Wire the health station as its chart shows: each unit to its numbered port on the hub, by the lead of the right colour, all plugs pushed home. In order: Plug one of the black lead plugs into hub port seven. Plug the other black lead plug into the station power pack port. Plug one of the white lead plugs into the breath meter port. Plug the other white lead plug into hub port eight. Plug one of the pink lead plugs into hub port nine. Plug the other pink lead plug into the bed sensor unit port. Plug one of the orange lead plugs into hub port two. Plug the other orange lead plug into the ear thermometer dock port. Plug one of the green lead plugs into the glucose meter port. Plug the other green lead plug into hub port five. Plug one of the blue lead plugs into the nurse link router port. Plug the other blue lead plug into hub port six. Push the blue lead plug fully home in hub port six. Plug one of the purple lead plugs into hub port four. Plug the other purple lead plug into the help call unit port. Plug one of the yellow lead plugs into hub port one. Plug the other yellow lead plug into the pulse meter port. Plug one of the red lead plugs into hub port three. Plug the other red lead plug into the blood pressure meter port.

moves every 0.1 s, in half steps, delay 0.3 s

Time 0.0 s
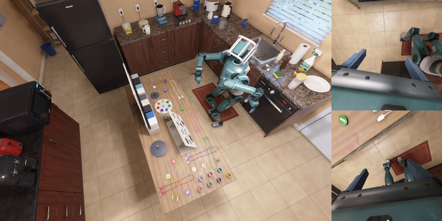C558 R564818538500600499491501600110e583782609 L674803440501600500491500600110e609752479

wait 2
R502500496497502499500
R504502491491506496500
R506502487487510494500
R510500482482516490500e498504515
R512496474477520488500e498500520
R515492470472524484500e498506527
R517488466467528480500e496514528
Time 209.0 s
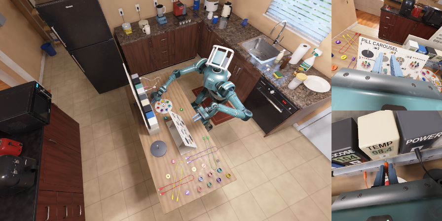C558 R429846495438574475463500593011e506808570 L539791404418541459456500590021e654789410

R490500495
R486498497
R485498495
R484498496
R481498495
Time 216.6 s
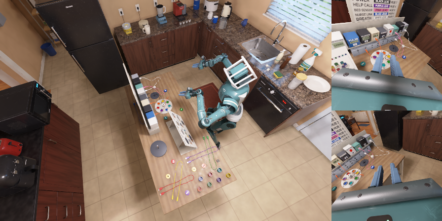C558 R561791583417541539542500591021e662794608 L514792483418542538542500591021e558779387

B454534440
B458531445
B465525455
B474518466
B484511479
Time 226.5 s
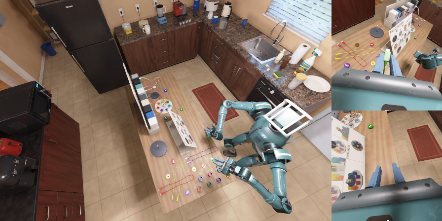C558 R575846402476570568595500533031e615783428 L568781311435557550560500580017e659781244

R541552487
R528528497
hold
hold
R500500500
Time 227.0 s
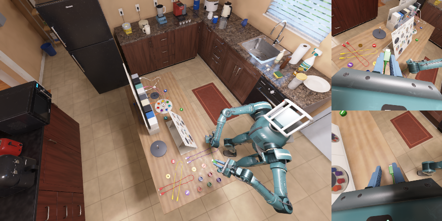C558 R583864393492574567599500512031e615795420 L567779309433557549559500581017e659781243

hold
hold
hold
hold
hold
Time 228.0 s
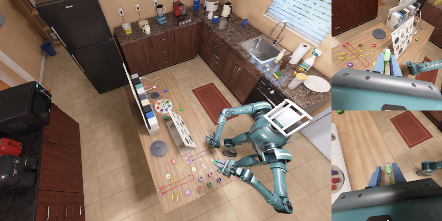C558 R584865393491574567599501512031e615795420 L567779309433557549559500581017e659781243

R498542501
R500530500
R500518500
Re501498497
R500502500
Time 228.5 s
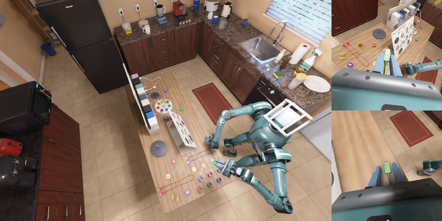C558 R583875394492574566599500512031e615802419 L567779309433557549559500581017e659781243

hold
hold
R500502500499500498469
hold
hold
hold
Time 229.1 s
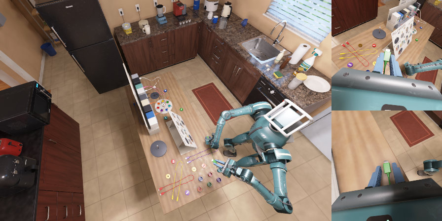C558 R583876394492574566599500512031e615801419 L567779309433557549559500581017e659782243

hold
hold
hold
hold
hold
hold
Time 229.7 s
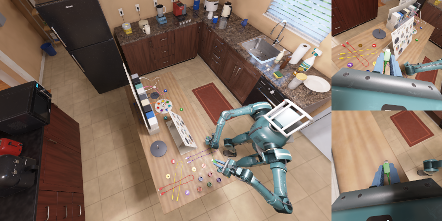C558 R583876394492575566599500512017e615801419 L567779309433557549559500581017e659782243

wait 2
R500470500500500500500
R499436498 L498496501
R490408495 L501480502
R481392493e500434500 L501466502500498500500
R477388493e506416491 L499462503500496500500
R475388494503496501500e512416488 L500462504501494502500
R479398504504488502500e515416493 L500470507502492503500
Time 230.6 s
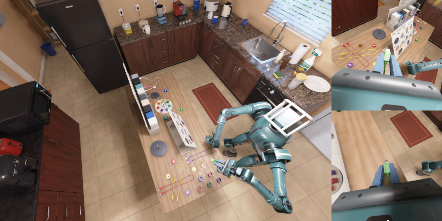C558 R582861393492575566599500512017e615790421 L567776309433557549559500581017e658780244

R483408518505480501500e517422513 L499484510502490503500
R487418536510468501500e517428536 L499500514502486503500
R490430548513458502500 L499516517502484503500
R492438556513452506500 L500526519502482503500
R492442561514448508500 L500534519503478505500
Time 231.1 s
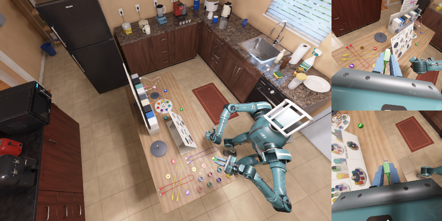C558 R576832395483572567597500524017e619768423 L567769311429554544552500585017e656777245

R493442565514446508500 L500538519501478506500
R493444562512446509500 L500536519500480504500
R496444559511446510500 L500536519502478503500
R498446558509446511500 L500538519503478505500
R498444558508446514500 L500538519501478506500
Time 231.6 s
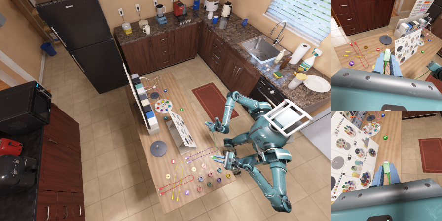C558 R574815411446561558574500568017e629752448 L567777316419550530535501594017e655778246

R498444555506446513500 L501536518500478504500
R498448550504448514500 L501532518500480504500
R499452545504452514500 L500530516500482504500
R500464535502464511500 L500524512500486504500
R500478523500478507500 L501516506499490503500
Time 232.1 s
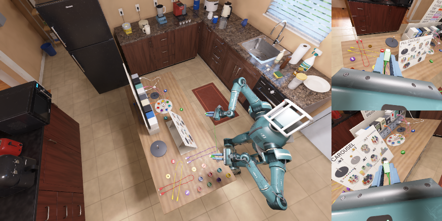C558 R573799427417549525529500596017e651753482 L567787321412545513515500599017e648778249

R501490509499490503500 L501506502501496502500
hold
L500500500500500500500
R498500501
R498500501
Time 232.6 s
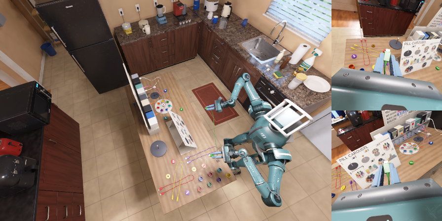C558 R573792434410542505505501600017e663761494 L567792324409542505505500600017e645778252

hold
hold
hold
hold
B501499499
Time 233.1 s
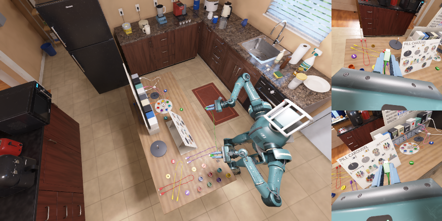C558 R573792434410542505506501600017e663761494 L567792324409542505505500600017e644778252

B504497494
B508492485
B514487474
B520481464
B524477455
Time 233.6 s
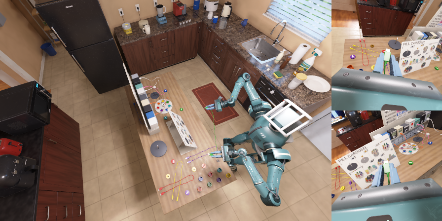C558 R573792438410542507508500600017e664761496 L565792328410542507508500600017e640778255

B528472447
B531469441
B534466435
B536464431
B537462429
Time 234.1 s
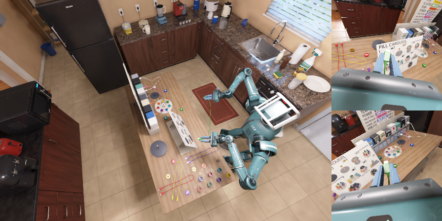C558 R574792475412542523526501597017e675761516 L546792369412542523525500597017e607778283

B537462428
B537462427
B536463430
B534465434
B532468440
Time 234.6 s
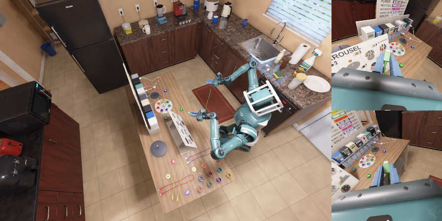C558 R589792529422542546551501586017e697761541 L533792435422542546551500586017e569778335

B529472446
R499498498502500499500 B525476453
R501498497 B520480461
B516485470
B511490480
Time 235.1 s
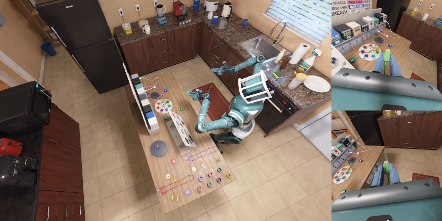C558 R612792570434543562569500572017e720761556 L537792490434542562569500573017e549778385

B505495491
B504497503
B512494515
B523487528
B534481541
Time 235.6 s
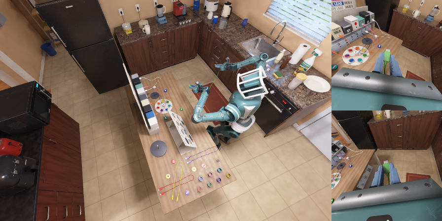C558 R621792580438542567573500568017e727761561 L540792505438542566573500568017e545778400

B543476552
B549473559
B553471564
B554471566
B554471566
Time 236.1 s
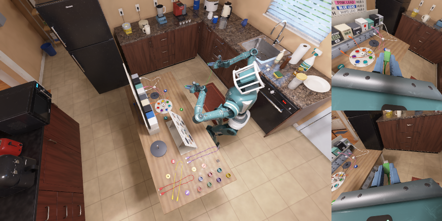C558 R593792591428542555561500579017e701760590 L526791504428542555561500579017e549778401

B551473562
L499500498 B546475556
B538479547
B528484536
B518490523
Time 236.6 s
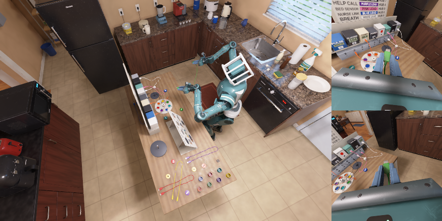C558 R549792600417543537540500591017e655760624 L505792499417542536540500592017e553778404

B508495510
B502497506
B501494512
B505489522
B508484533
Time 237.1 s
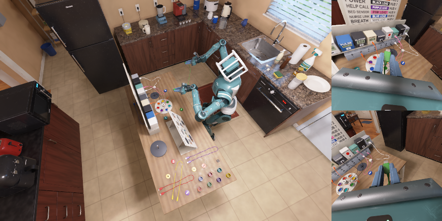C558 R535792599414542530533500595017e638761633 L499792495414542529532500595017e554778405

B511480542
B513476549
B514473556
B515470562
B517468568
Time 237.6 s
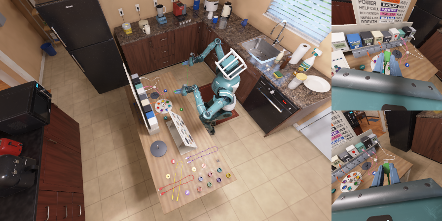C558 R522792594411542518520500598017e619760641 L501792486411542517519500598017e567778404

B519467570
B519466573
B519465575
B519465574
B519465573
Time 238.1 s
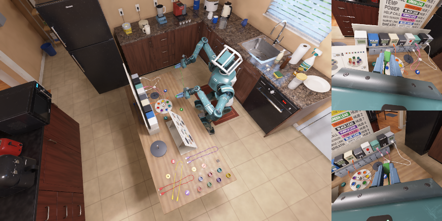C558 R498792579410542494493500600017e580760650 L505792470410542494493500600017e591778408

B518467570
B517470566
B515472561
B513475553
B512477547
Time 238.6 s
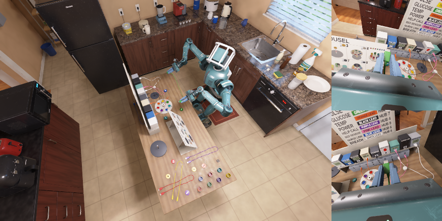C558 R478792558415542469466500594017e537760648 L515792454415542469466500594017e615778418

B510481539
B507486530
B504491520
B502495510
hold
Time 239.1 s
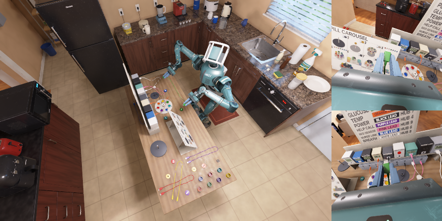C558 R468792542421542455451500587017e512760641 L523792446421542455450500587017e627778427

hold
hold
hold
hold
hold
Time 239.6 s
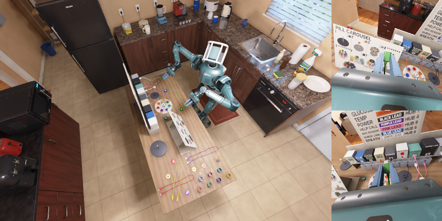C558 R468792540422542454449500586017e510761640 L524792445422542454449500586017e628778428

R495508496502500499500 L495494515500504500500
R489518490502502496500 L486484534499510503500
R477532481503504493500 L472470562499518505500
R469544472504506491500 L462460584497526507500
R465554470505508490500 L457452599495530508500e449468512
R464556468507508489500 L455450607496532509500e445466517
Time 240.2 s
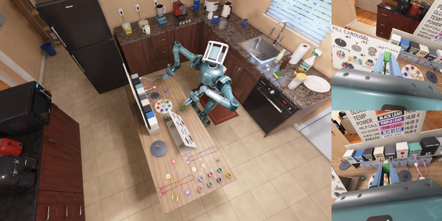C558 R466795538422544455450500587017e507760636 L522789451419541458453500589017e624776429

R464554468507508489500 L456448609499532510500e444468520
R464554468504508488500 L456448609499534510500e444472523
R464556468504506488500 L457450606498534508500e445476524
R461558467506506487500 L458452605498532508500e443476530
R461564467506506487500 L464456592501526509500e451480527
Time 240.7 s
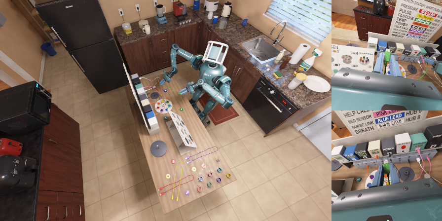C558 R456809529425555464457500590017e501761620 L510776479407533482481500598017e609767434

R460570468504506488500 L472464573502522508500e461486524
R458582469504504488500e477554451 L481476549500516504500
R456590470506500487500 L488486531499510503500
R454596474506500487500 L495492515
R454596479504500488500 L498498504
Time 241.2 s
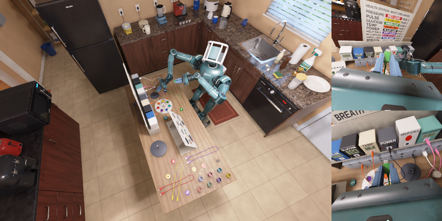C558 R445828520430566472462500593017e495769605 L500764503404527506506500600017e596762441

R459590490502500492500e493554462 L500500500
R463578504501500495500e497544476
R467564515e497538488
R472554519
R477536516
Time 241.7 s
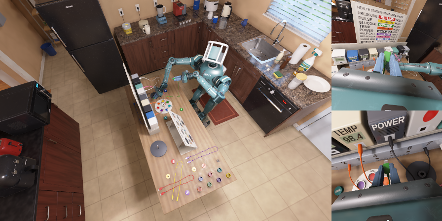C558 R433854515438574475463500593017e493785592 L498763506404526509509500600017e595762442

R483520510
R490508503
hold
R500500500
hold
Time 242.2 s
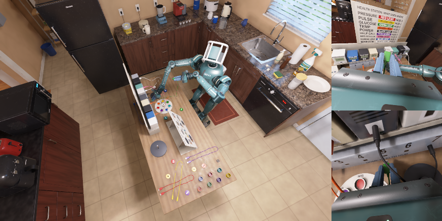C558 R426865518438575475463500593017e492791592 L499763506404526509509500600017e595762442

hold
hold
hold
hold
hold
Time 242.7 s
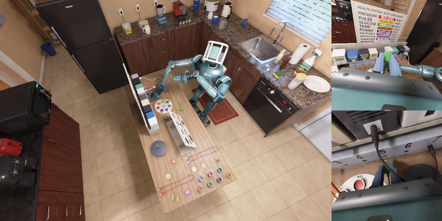C558 R426865518438575475463500593017e492791592 L499763506404526509509500600017e595762442

hold
hold
hold
R496506498
R495512496
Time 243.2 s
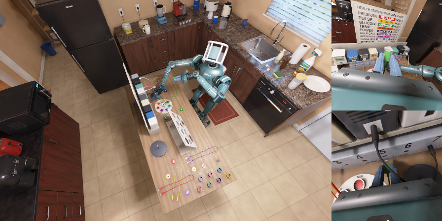C558 R426865518438575475463500593017e492791592 L499763506404526509509500600017e595762442

R494514494
R493510492
R491506494
R487502494
R485500495
R488500496
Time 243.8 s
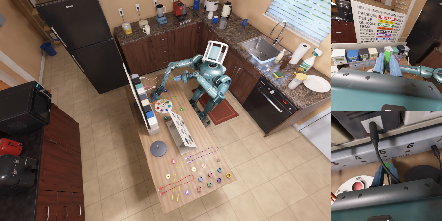C558 R425867517438575475463500593017e493794589 L499763506404526509509500600017e595762442

R491500496
R491500496
R488498496
R487498494
R484498493
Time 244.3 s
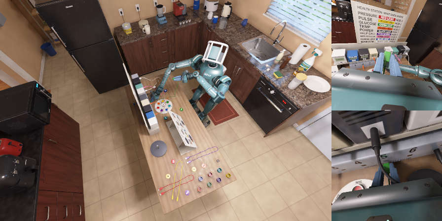C558 R422868516439575475463500593017e493796586 L499763506404526509509500600017e595762442

R482498494499498503500
R485498495
hold
hold
hold
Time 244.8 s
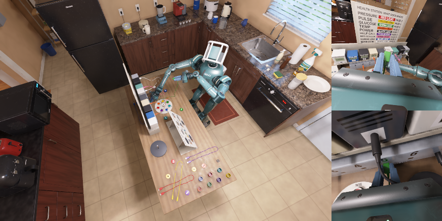C558 R420868515439575476462500593017e494798585 L499763506404526509509500600017e595762442

R495500499
R500500500498500501514
R500500500498500501510
hold
hold
hold
